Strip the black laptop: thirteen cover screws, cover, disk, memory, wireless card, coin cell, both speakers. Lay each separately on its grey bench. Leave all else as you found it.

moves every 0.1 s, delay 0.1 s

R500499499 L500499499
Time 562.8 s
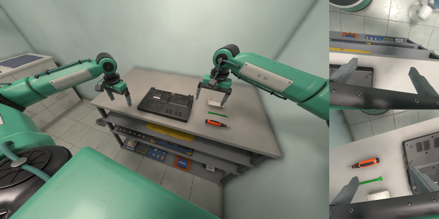C545 R556588356500600501408500540110e620546289 L440600365500600500409500541110e363557314 E524545

hold
hold
R501500498e500499500 L501499498e501497501
Re500498500 Le501494501
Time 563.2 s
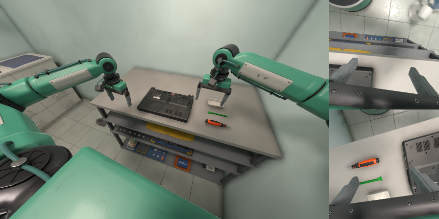C545 R556588356500600500408500540110e620546289 L440600365500600500409500541110e363557314 E524545

Re500497501 Le501493501
Re500496501 Le501492501
Re500495501 Le501490501
Re500495501 L500500499e500489501
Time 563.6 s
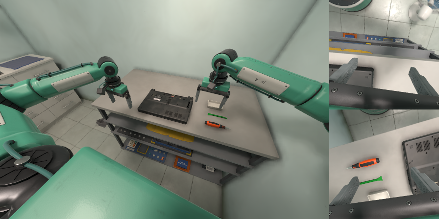C545 R556593356500600500408500540110e621549289 L440605365500600500409500541110e363558313 E524545

Re500494501 Le500488501
Re500493501 Le501486501
Re500492501 Le501485501
Re500492501 Le501484501
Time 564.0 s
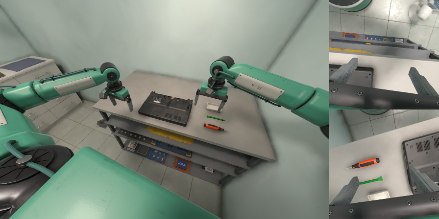C545 R556600356500600500408500540110e621552289 L440612365500600500409500541110e363559313 E524545

Re499492501 L501500499e501483502
Re499491501 Le502482502
Re499490500 Le502482502
Re499490500 Le502482502
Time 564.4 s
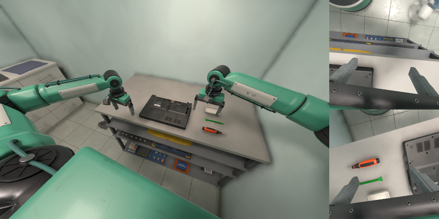C545 R556609356500600500408500540110e621557288 L440621365500600500409500541110e363560313 E524545

Re499490500 Le502482503
Re499490500 L500499499e502484503
Re498492500 Le502487503
Re498492500 Le503486503
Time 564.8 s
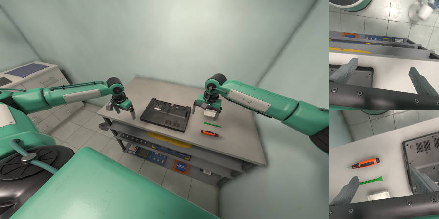C545 R556618356500600500408500540110e621561288 L440630365500600499409500541110e363561314 E524545

R500499498e498490500 Le503484504
Re498490500 Le503485504
Re498491500 Le503486504
Re497492500 Le503487504
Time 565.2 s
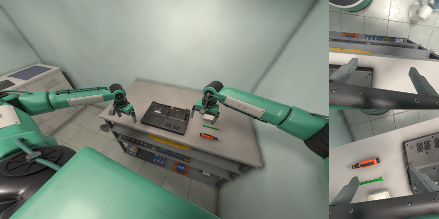C545 R556627356500600500408500540110e620566288 L440639365500600499409500541110e364563315 E524545

Re497491500 Le504486504
Re497490500 Le504485505
Re497490500 Le504486505
Re497491500 L500498499e504487504
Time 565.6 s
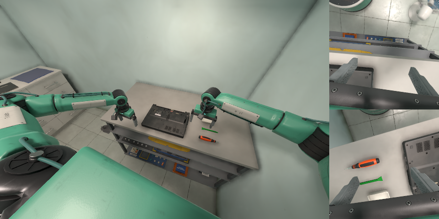C545 R556636356500600500408500540110e620570288 L440648365500600499409500541110e365566316 E524545

Re497492500 L500498499e504489504
Re497493500 Le504492504
R501498498e497495500 Le503494504
Re498496500 Le503494503
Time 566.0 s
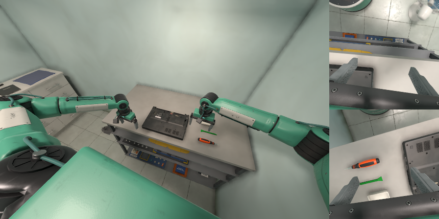C545 R556643356500600500408500540110e619574288 L440655365500600499409500541110e366568317 E524545

L500497499
Re498497501 Le502497502
hold
L501498499
